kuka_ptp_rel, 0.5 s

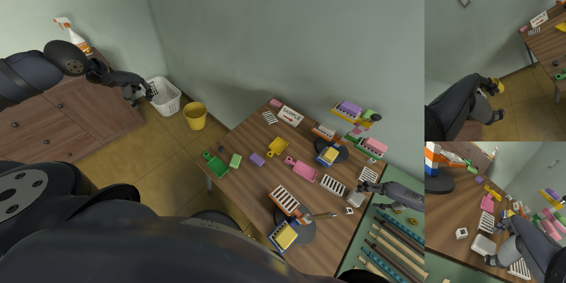R joints 35 77 -68 58 154 -63 -110, 424 -542 864, 10 16 -98, 54 82 19, 58, tips 15 10 124, 24 83 126, 6 83 125, -10 40 66, -22 39 60. L joints 76 98 -72 123 87 -56 12, 429 400 1100, 0 0 -100, -97 26 0, 39, tips 15 -20 124, 24 -74 126, 6 -73 125, -10 -40 66, -21 -39 59. Torso joints 770. Base. Head 18 57. Camera 116 21 1467, 51 17 -84, 31 -95 0

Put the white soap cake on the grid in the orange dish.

R: PTP_REL {A1 -6.29, A2 -6.03, A3 7.85, A4 -5.54, A5 -3.98, A6 -0.03, A7 -1.56}
R: GRIP(58.2)
L: PTP_REL {A1 0.03, A2 0.07, A3 0.03, A4 0.00, A5 0.09, A6 -0.02, A7 -0.08}
L: GRIP(38.4)
